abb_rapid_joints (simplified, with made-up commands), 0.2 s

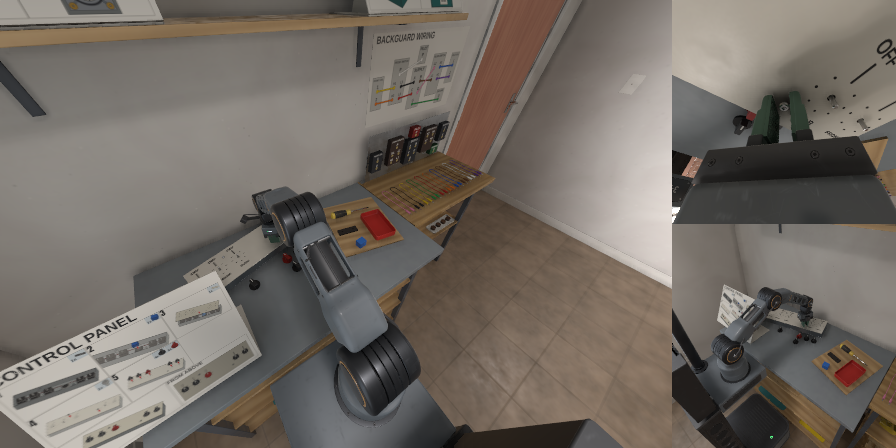R joints 0 58 65 1 56 -64, 647 1 73, 1 1 -100, 90 -44 0, 17. Torso joints 580. Base. Camera 8 122 750, 59 -39 -71, -54 -84 0
MoveAbsJ [0.0,58.4,65.2,0.5,55.8,-64.3], v10, fine, tool0;
g_MoveTo 16.9;
Set_torso [580.0];
Set_base [0.0,0.0,0.0];

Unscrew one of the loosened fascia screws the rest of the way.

MoveAbsJ [0.0,58.6,64.8,0.5,56.3,-33.0], v10, fine, tool0;
